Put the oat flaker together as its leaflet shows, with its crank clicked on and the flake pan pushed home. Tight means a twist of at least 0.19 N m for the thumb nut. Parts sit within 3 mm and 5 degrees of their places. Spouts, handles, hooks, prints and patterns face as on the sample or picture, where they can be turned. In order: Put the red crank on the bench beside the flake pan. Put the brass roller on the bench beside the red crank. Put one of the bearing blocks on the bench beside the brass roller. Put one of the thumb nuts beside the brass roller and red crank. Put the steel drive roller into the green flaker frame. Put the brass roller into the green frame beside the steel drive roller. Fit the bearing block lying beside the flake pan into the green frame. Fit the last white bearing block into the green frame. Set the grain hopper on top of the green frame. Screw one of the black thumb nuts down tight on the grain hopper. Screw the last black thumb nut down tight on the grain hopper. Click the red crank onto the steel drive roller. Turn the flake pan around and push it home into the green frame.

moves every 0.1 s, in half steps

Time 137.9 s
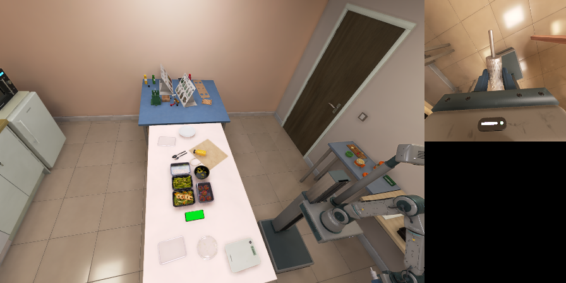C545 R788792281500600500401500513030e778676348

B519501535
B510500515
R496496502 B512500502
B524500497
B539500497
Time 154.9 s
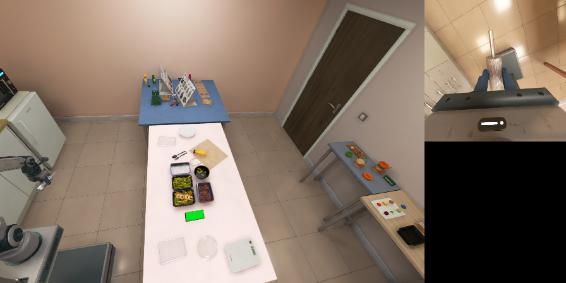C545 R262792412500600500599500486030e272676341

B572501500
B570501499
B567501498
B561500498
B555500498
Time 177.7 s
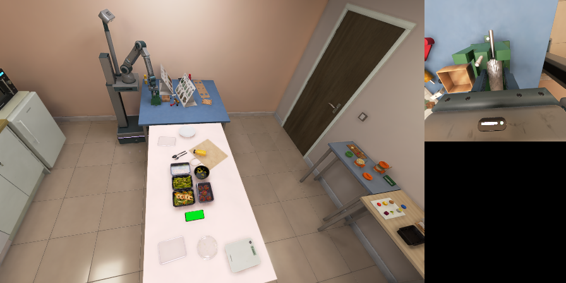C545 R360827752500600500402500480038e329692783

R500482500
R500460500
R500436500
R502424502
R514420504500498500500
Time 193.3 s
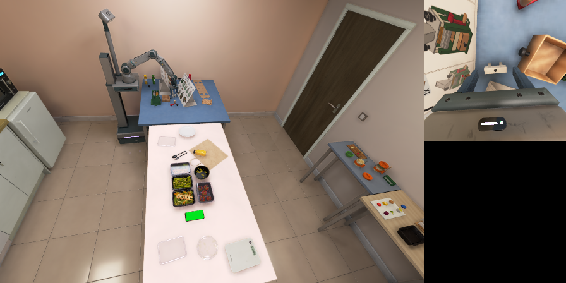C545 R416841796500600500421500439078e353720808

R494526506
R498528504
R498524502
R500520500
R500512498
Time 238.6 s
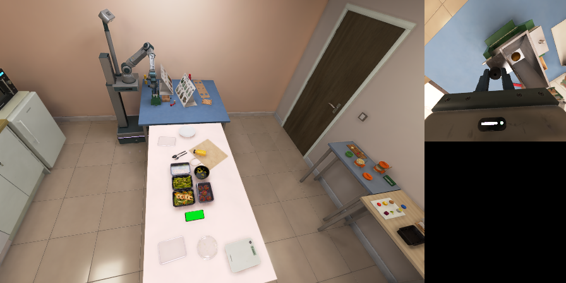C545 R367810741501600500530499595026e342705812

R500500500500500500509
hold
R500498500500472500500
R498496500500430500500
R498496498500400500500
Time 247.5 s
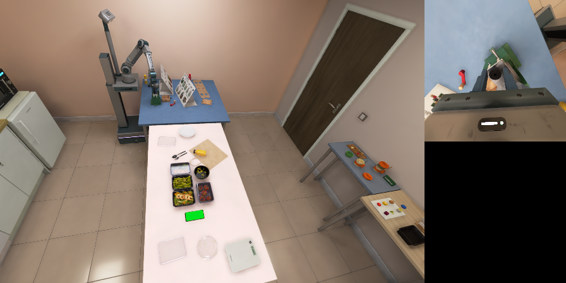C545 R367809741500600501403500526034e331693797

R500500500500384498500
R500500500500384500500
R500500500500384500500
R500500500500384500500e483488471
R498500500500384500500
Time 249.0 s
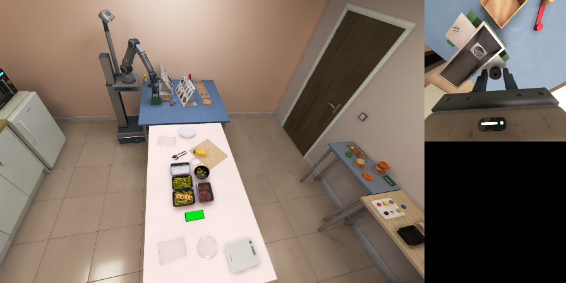C545 R367809741501600501595499468034e316685772

R500500500500448500500
R500500500500484500500
hold
R500500502500500500486
R500500500
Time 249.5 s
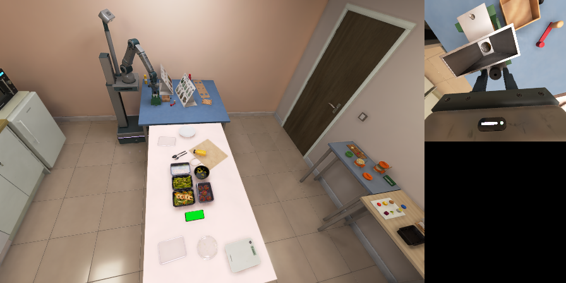C545 R367809741501600501600499492028e315685771

hold
hold
R500500500500520500500
R498500500500562500492
R498500500500596500500
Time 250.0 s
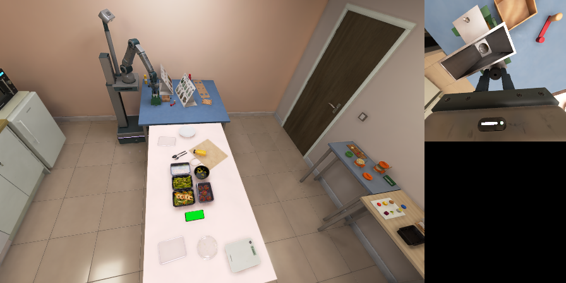C545 R367809741501600501596499474025e316685772

R498500500500608500500
R498500500500610500500
R498500500500610500500
R498500500500610500500
R498500498500610500500
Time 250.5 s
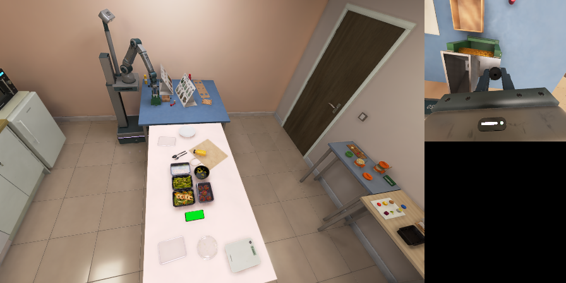C545 R367809741501600501542500409025e320686779

R498498498500610500500
R498498498500610500500e519508533
R498498500500610500500
R498498500500610502500
R498498500500610500500
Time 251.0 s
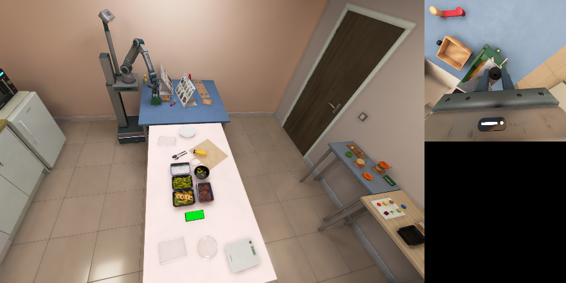C545 R367809741501600500440501420025e324688786

R498498500500610500500
R498498498502610500500
R498498498502610500500
R498498498502610500500
R498498500502610500500e525522539
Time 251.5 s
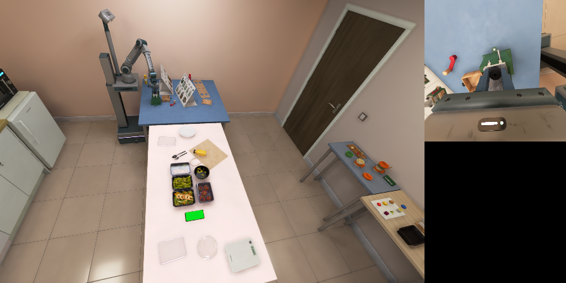C545 R367810741501600500400501504025e329691794

R500498500500610500500
R500496500500610500500
R500496498500610500500
R500496498500610500500
R500496498500610500500
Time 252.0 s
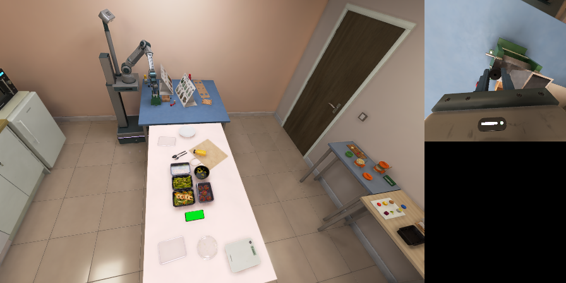C545 R367810741501600501448500585025e336698804

R500496498500610500500
R500496498502610500500
R500496498502610500500
R500496498500610500500e527540535
R500494500500610500500
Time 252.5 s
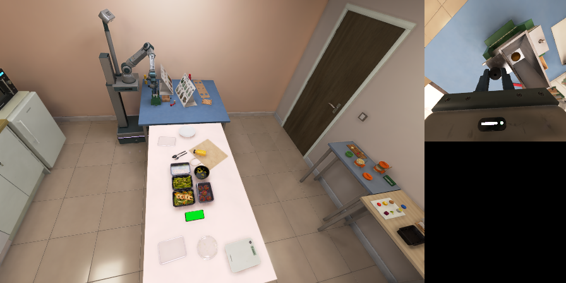C545 R367810741501600500541499591025e343707813

R500494500502610500500
R500494500502610500500
R500494498502590500500
R500494498502548500500
hold
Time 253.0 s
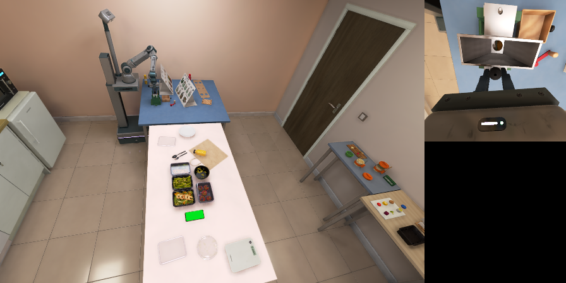C545 R367810741501600500593499536025e347715819

R500494500500502500500
Re500504502
hold
hold
R500500500500500500500
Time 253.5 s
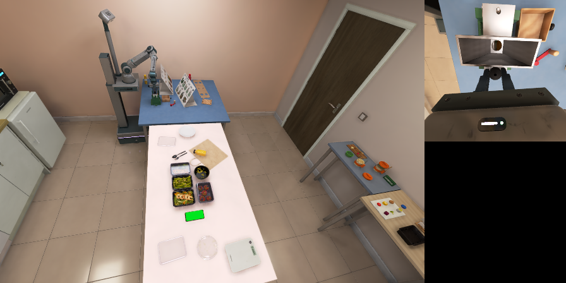C545 R367810741501600500594499533025e348716819

hold
hold
hold
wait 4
R500500500500500500510
R500500500500500500509
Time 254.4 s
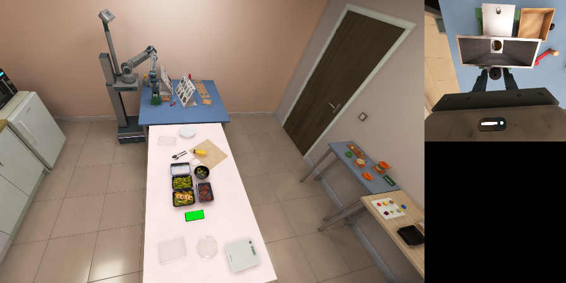C545 R367810741501600500594499533035e348716819

hold
hold
R500500500500492500500
R500498500500452500500
R500494498500412500500
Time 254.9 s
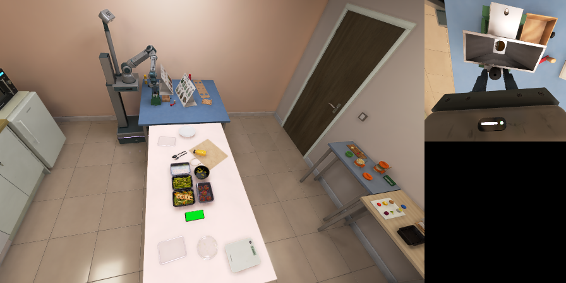C545 R367810741501600500585499553034e347715818

R500494498500388500500
R498498500500384500500e477460471
R498500500500384500500
R500500500500384500500
R500500500500384500500
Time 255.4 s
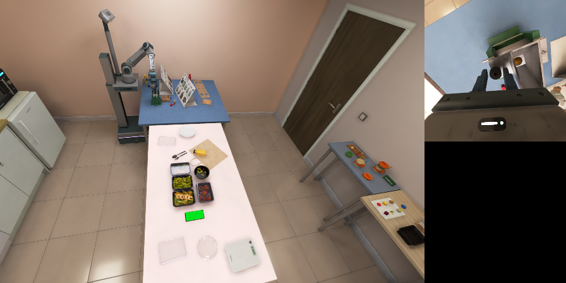C545 R367809741501600501500499600034e340704810

R500500500500384500500
R500500500500384500500e475468463
R500500500500384500500
R500500500500384500500
R498500500500384500500
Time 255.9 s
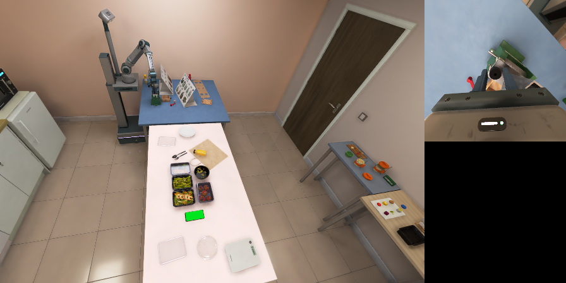C545 R367809741501600500414500551034e334695801

R498500500500384500500
R500500500500384500500e477482465
R500500500500384500500
R500500500502384500500
R500500500502384500500
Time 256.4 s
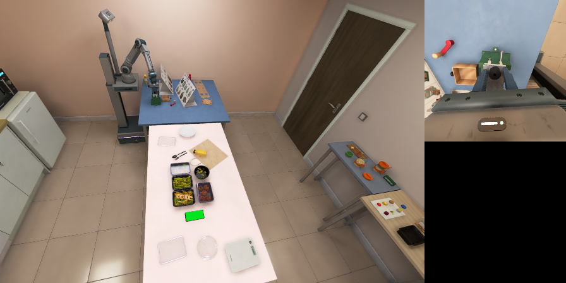C545 R367809741501600501412501453034e327690791

R500500500500384500500
R500500500500384498500
R500500500500384498500
R500500498500384500500
R500500500500384500500e487496476
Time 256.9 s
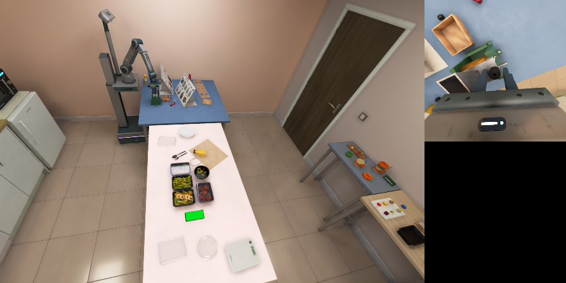C545 R367809741501600501495501400034e322687782

R500500502500386500500
R500500502500384500500
R500500500500384500500
R500500498500384500500
R500500500500384498500
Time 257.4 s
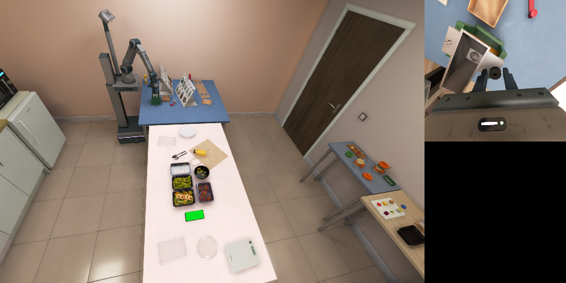C545 R367809741500600501583500444034e318686775

R500500500500392498500
R500500500500430500500
R500500500500472500500
hold
R500500500500500500486
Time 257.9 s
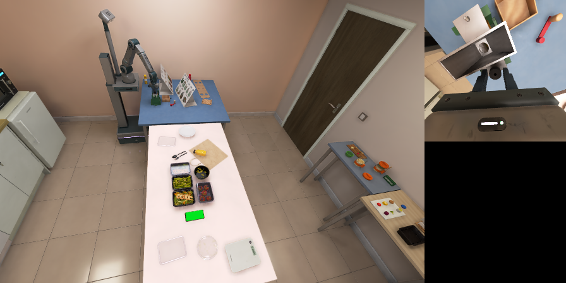C545 R367809741501600501598499483034e316686771

hold
hold
hold
R500500500500508500492
R500500500500546500500
R500500500500588500500
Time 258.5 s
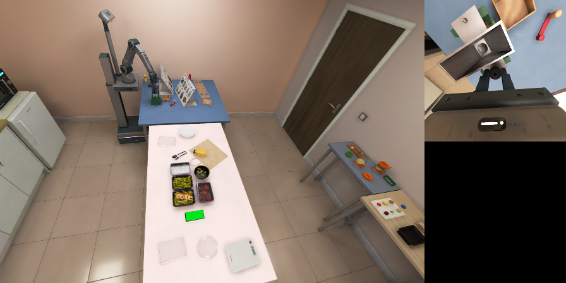C545 R367809741501600501596499471026e316686772

R500500500500612500500
R500500500500616500500
R500500500500616500500
R500500500500616500500e521506533
R500500500500616500500
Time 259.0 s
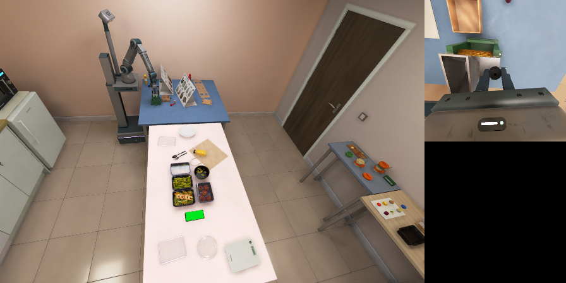C545 R367809741501600501527500404025e320686779

R500500500500616502500
R500500500500616502500
R500500498500616502500
R500500498500616500500
R500500498500616500500
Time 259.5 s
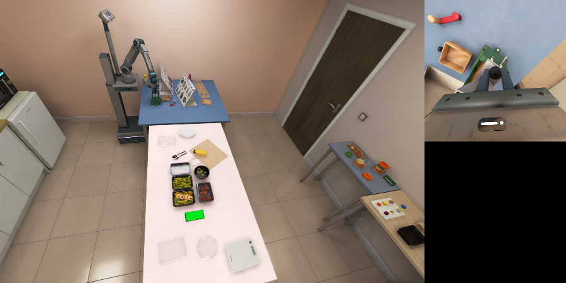C545 R367810741501600500431501427025e325688787

R500498498502616500500
R500498498502616500500e525518537
R500498498500616500500
R500498498500618500500
R500498498500618500500
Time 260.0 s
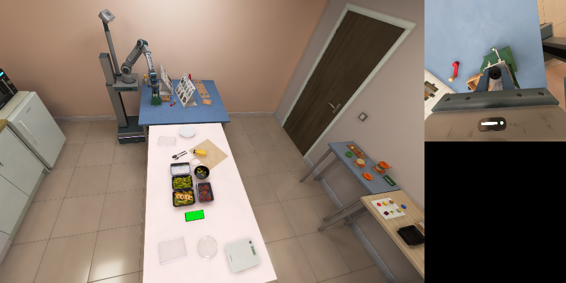C545 R367810741501600501402501522025e331693797

R498498496500616500500
R498498496500616500500
R498498498500616500500
R498498498500616500500
R498496498500616500500e529538541
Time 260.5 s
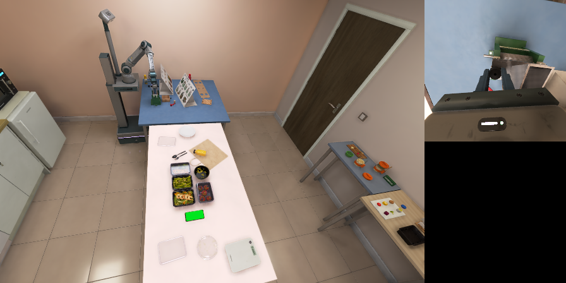C545 R367810741501600501468500595025e338700806

R498496498500616500500
R498496498502616500500
R498496498502618502500
R498500500500472500500
hold
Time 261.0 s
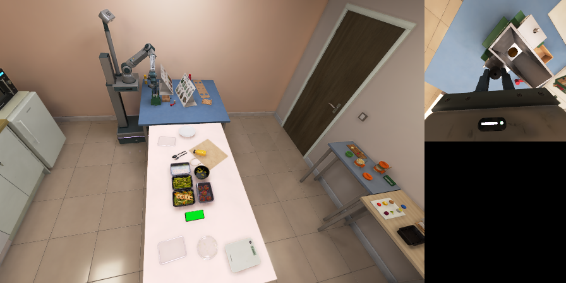C545 R367810741501600501540499591026e343707813

hold
hold
R498500500500498500500
R498500500500502500500
R498500500500510500500
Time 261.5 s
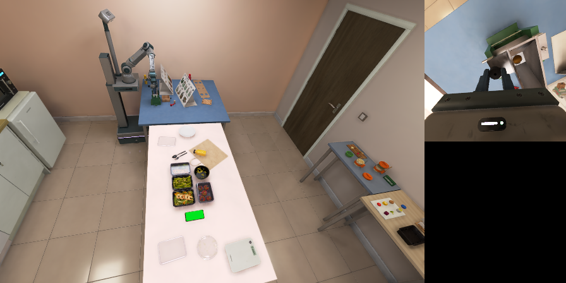C545 R367810741501600501517499599025e341704811

R498500500500520500500
R498500500500528500500
R498500500500526500500
R498500500500518500500
hold
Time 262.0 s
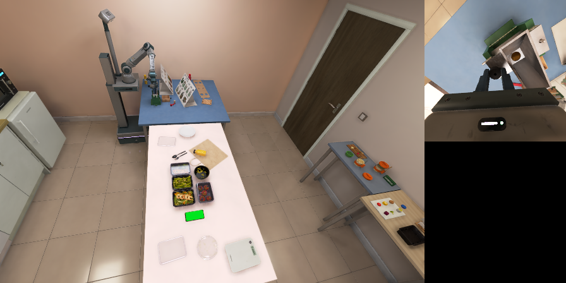C545 R367810741502600500532499595025e342706812

hold
R498500500500502500510
R498500500500502500508
hold
hold
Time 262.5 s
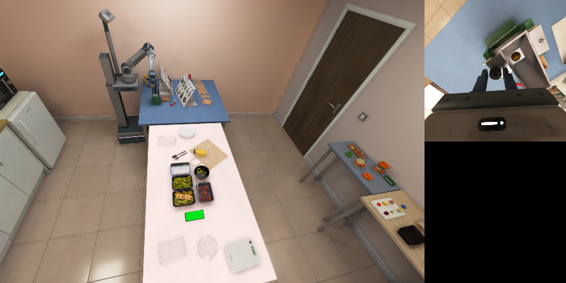C545 R367810741502600500533499594033e342706812

hold
hold
R500482500502498500500e496496506
R502462498502496500500
R504448486502494498500
R505446474502490498500
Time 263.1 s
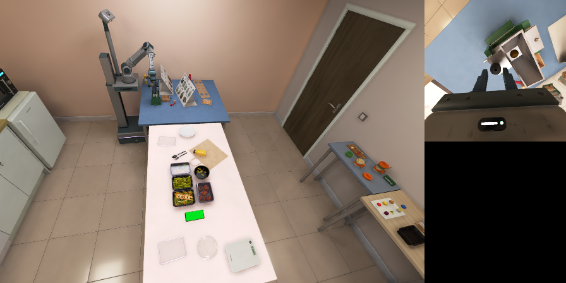C545 R367804740502600501531498595033e340704812

R505456478504486496500
R502470494506480494500
R498478510506472492500
R498480514506466492500
R500480514506464490500
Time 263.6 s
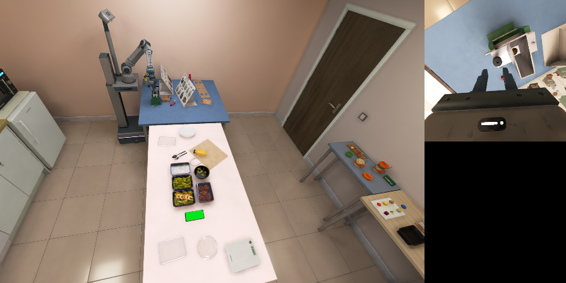C545 R368795739507600506511493599033e334696807

R498482514506464488500
R496480514506462488500
R496480514504462490500
R498480512502462490500
R500482514502464488500
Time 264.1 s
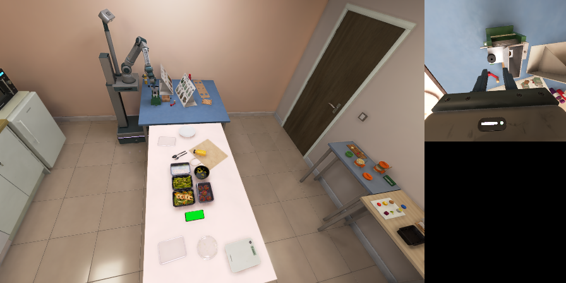C545 R367791742513598513480490597033e325689803

R498484512502464488500
R496486512500462490500
R496488512500462490500
R494490512498462490500
R494492510498462490500e478490493
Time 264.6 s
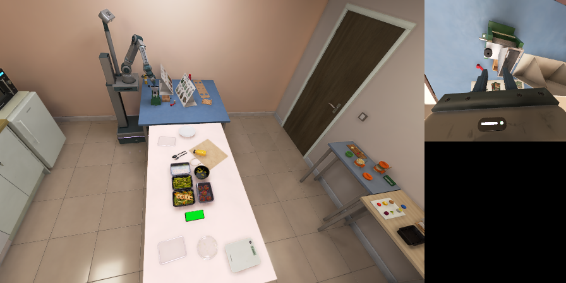C545 R366787745518597518445494584033e316684799

R494494510498462492500e482492493
R494496510496462492500e482490491
R492498510496462492500e482488491
R492498510496462492500
R492500510496464492500
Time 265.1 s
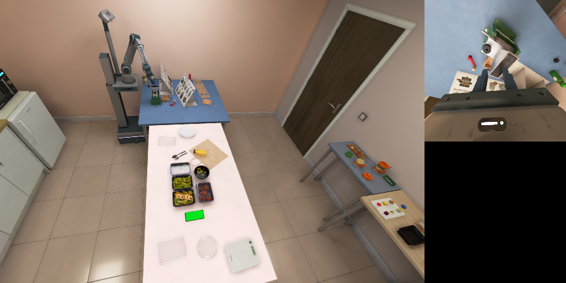C545 R365786748518596521422501563033e312681796

R492500508496462492500
R492498508496462492500
R494498508494462492500
R492498510494462492500
R490500508494462492500
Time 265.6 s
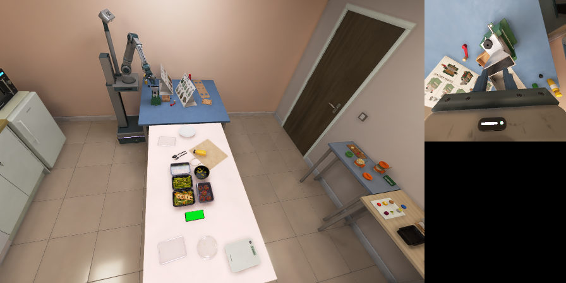C545 R363785750518596522405511530033e307679794

R492500508496464492500
R492500508494464492500
R492498510494462492500
R492498510494462492500
R492498508494462492500
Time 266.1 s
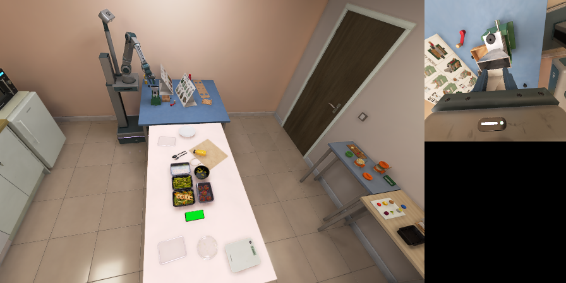C545 R361785752517596523402519497033e302677792

R494500508494462492500
R492498508494462492500
R492500508494464492500
R492498508494464492500
R492498508494462492500
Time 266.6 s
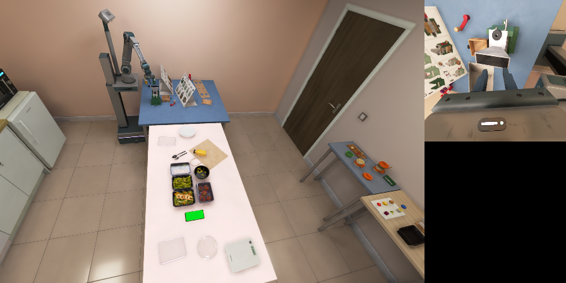C545 R359785755517596523410524464033e298676791

R492500508494462492500
R494500508494462492500
R492500508494462492500
R492498508494462492500
R492498508494464492500
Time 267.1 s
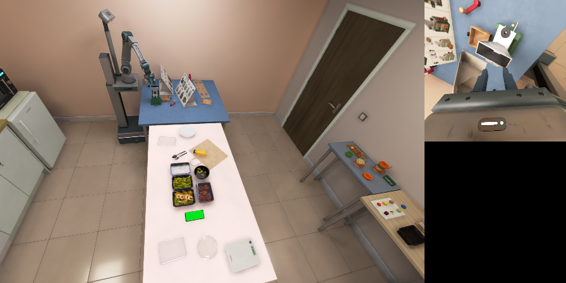C545 R357785757516596523430527434033e295675790

R494498508494464492500
R492500508492462492500
R492500508492462492500
R492500508494464492500
R496500506496478496500
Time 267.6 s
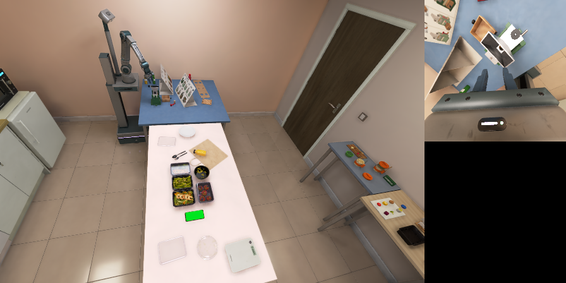C545 R355784759515596522457526414033e291674789

hold
hold
hold
R498500502498484496500
R496500506496470494500
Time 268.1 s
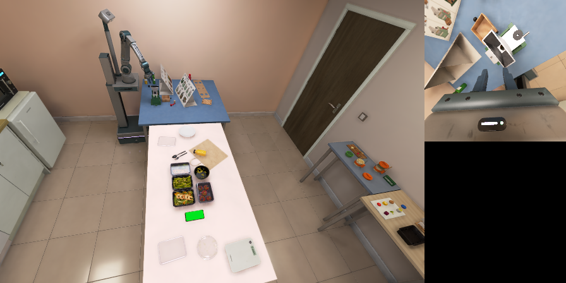C545 R355784759515597521461526412033e290674789

R494500508494462494500
R494502510492462494500
R496502512492462494500
R496504512492462494500
R498504510494462494500
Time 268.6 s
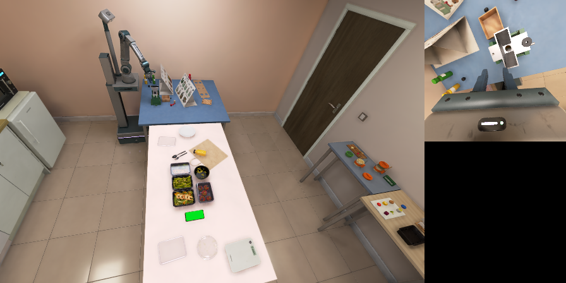C545 R354785762513597520493521402033e288674789

R500506512494462494500
R500506512494462496500
R498506512492462496500
R498506512492462496500
R498506512494462496500
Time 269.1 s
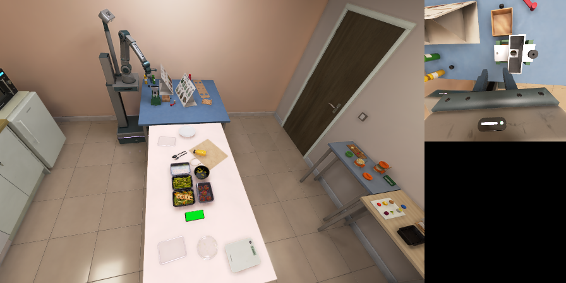C545 R354786765511598518527514405033e288674789

R500506512494462496500
R500506512494462496500
R500506512494462496500
R498504512494462498500
R498506512494462498500
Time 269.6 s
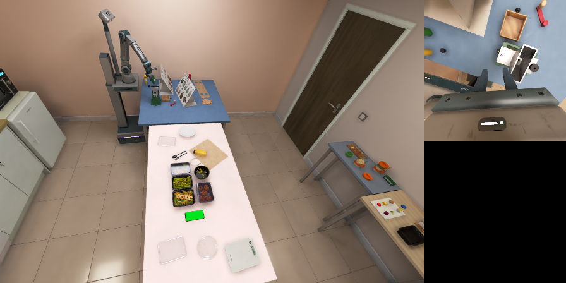C545 R353788768508599515561507421033e288674790

R500506512496462496500
R500506512496462496500
R500504512494462496500
R498506512494460498500
R498506512496462498500
